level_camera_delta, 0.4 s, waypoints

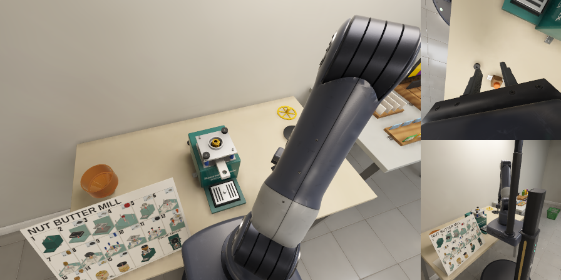R 270 702 366, -1 100 0, -81 -1 59, 41. Base. Head -17 53. Camera 850, 0 80 61, 100 0 0

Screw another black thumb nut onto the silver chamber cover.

R578597488500480499500
